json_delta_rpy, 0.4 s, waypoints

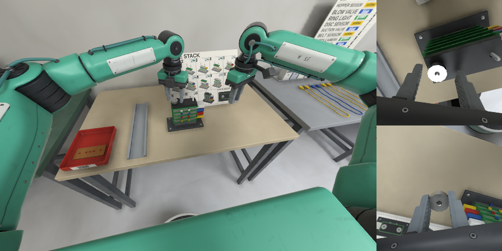R 521 -285 192, -1 0 -100, -46 89 1, 26. L 609 -50 166, 0 1 -100, -46 -89 -1, 50. Base. Camera 133 -18 498, 67 -13 -73, -19 -98 0

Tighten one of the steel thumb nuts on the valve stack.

{"right": {"position": {"x": 52.3, "y": 86.8, "z": 4.9}, "rotation": {"roll": -0.1, "pitch": -0.1, "yaw": 8.1}, "grip": 0.00}, "left": {"position": {"x": -20.8, "y": 44.5, "z": 41.5}, "rotation": {"roll": -0.4, "pitch": 0.2, "yaw": 0.0}, "grip": 0.73}, "base": {"forward": -0.1, "left": 0.1, "turn_left": 0.0}}
